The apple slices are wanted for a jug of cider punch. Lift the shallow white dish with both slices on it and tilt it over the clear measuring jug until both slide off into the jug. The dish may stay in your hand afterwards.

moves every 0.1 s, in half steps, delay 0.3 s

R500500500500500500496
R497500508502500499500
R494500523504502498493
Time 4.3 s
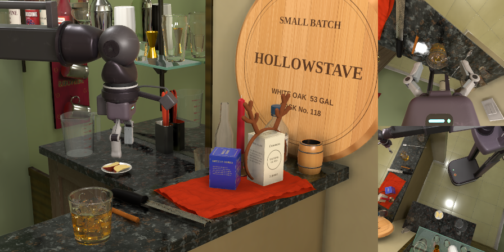C516 R468578507500600500482500402070e445530514

R488500551507504496500
R478498581511506495497
R472498600512508494500
R472496604514508493496
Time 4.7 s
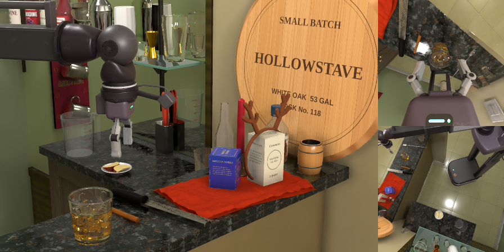C516 R467578512501600503481503402063e443530518

R476496602517508494500
R476496602517508494496
R474494603514506493500
R473494601514506493496
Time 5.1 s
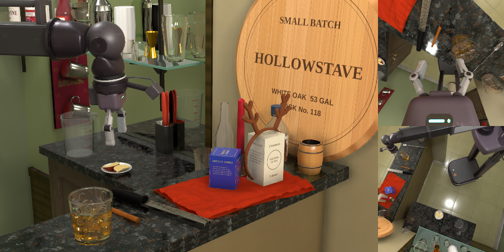C516 R462578534507599513476514404056e435530533

R476492602515508494500
R477492600517508494496
R477492600516508492500
R475490600514508493497
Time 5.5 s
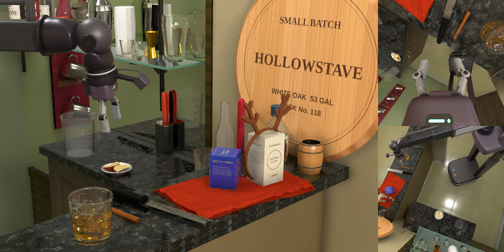C516 R456577556512597522471525408049e426530548

R475490600515508494500
R477488600517508494496
R479488599516506492500
R478488597514506493496
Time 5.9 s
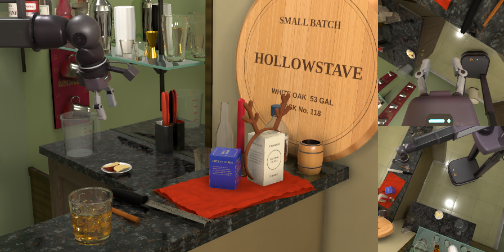C516 R451575578519593532468537413043e417530563

R475486596514508493500
R476486598516508492497
R478484597517508494500
R477484595517508494496
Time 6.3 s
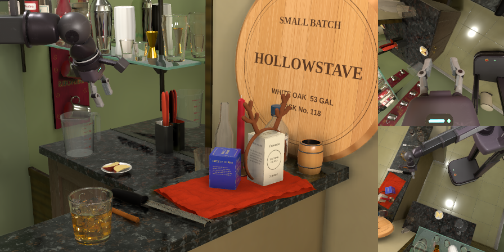C516 R446572599526588540465547419036e409530578

R478484592514508493500
R477484595514508493497
R479482594514506493500
R478482592517506494496
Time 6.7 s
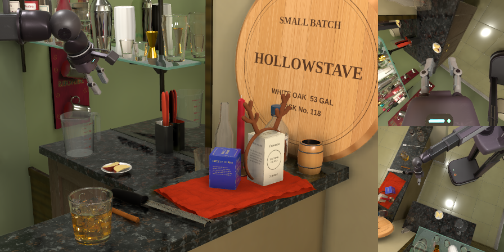C516 R441569619533581548463558427029e401530592

R478480592517508494500
R477480591516508492496
R475480591514508493500
R477480591514508493497
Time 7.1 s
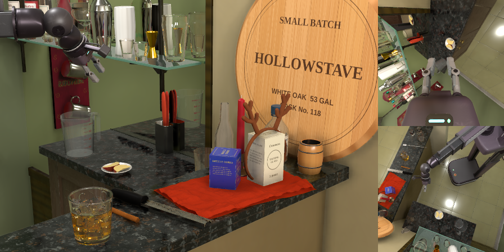C516 R436566640540574555463567436023e393530607

R478478588516506492500
R478478588517506494500
R475478587515508494500
R477478586514508493500
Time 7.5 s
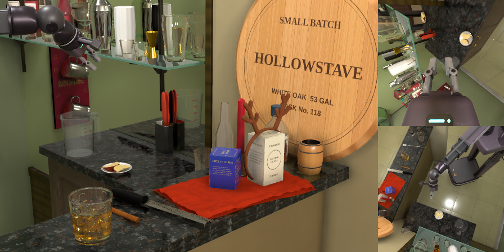C516 R431561659547565560463576446016e386530621

R480480571512506494500
R486486548509504495500
R494492523
R499496507
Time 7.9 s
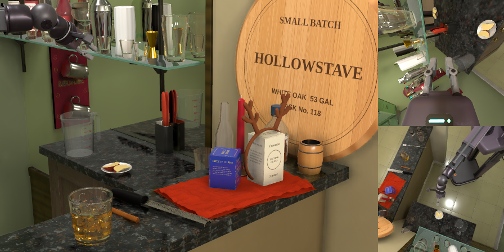C516 R426557677553556563464583456016e379530634

hold
hold
R500500500
R500504500
R500510500e500510500
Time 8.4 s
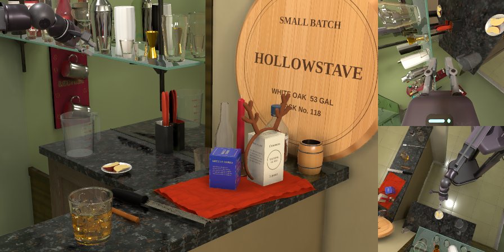C516 R425556680554555564465584458016e378530637

R500518500e499518498
R500524500e499526498
R500532500e499532498
R500538500e499538498
R500544500e502542499
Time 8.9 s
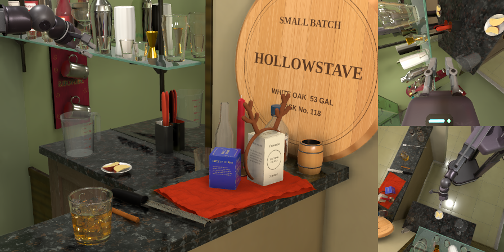C516 R425559680554555564465584458016e378533637

R500550500e502544499
R500554500e503544501
R500556500502500499500e503544501
R500554500e503544501
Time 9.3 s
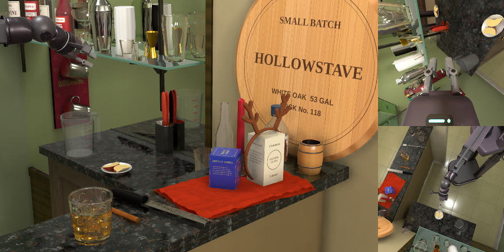C516 R425568680554555564465584458016e378542637

R500552500e502544499
R500550500e500544500
R500552500e502544499
R502552499e502544499
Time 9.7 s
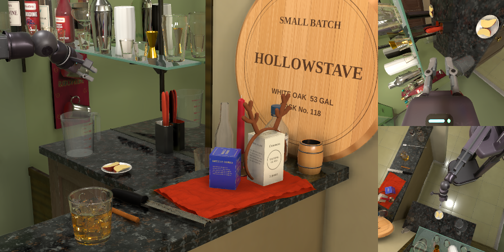C516 R425578680553556563464583457016e378552637

R502552499e502544499
R500552500e500544500
R500552500e500544500
R500552500e500544500
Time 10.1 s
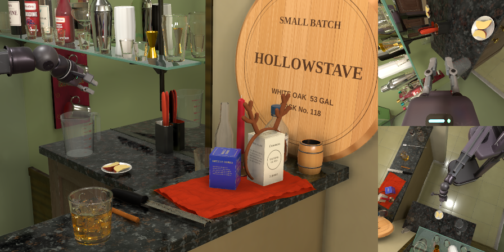C516 R426588680554556563464583457016e378562637

R500554500e500544500
R499550498e500544500
R500550500e500544500
R500552500e500544500
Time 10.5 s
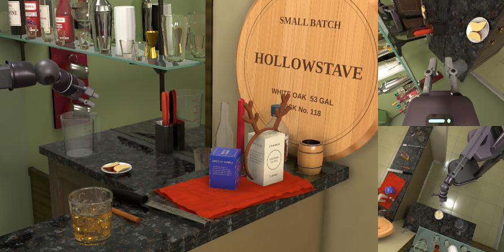C516 R425598680554556563464583457016e378572637

R500552500e501544502
R500552500e500544500
R500552500e500544500
R500552500e502544499
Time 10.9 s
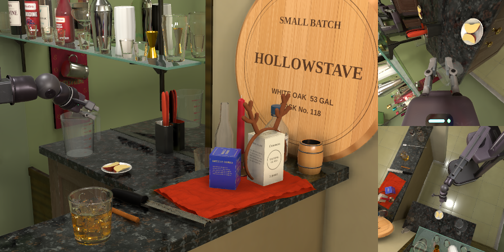C516 R425608680554556563464583457016e378582637

R500552500e500544500
R500552500e500544500
R500552500e502544499
R500550500e500544500
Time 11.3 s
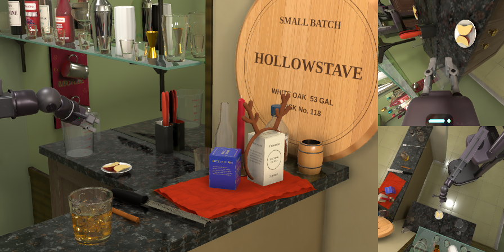C516 R425618680554556563464583457016e378592637

R500550500e500544500
R500550500e502544499
R500552500e502544499
R502552499e502544499
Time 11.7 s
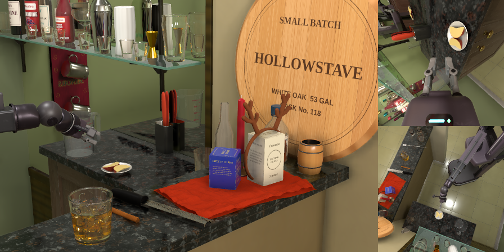C516 R425628680554556563464583457016e378602637

R502552499e502544499
R500552500e500544500
R500550500e500544500
R500544500e499544498
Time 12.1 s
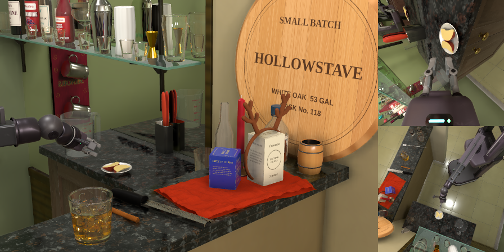C516 R426638680554556563464583457016e378612637

R500538500e498544496
R500530500e499532498
R500518500e499520498
R500510500e500510500
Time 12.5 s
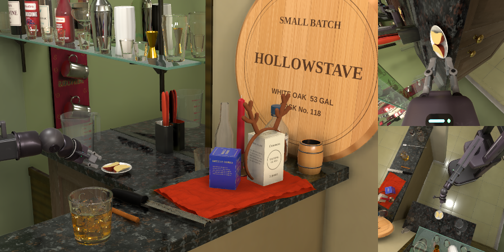C516 R426648680554555564465584458016e378622637

hold
hold
hold
R505504506498500501500
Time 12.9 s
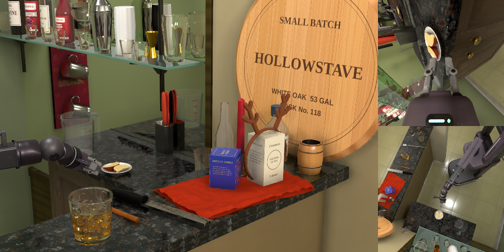C516 R425651680554554564465584458016e378625637

R511508512496500505500
R517510520494500505500
R519512524494500505500
R519512524494500505500
R517512520494500505500
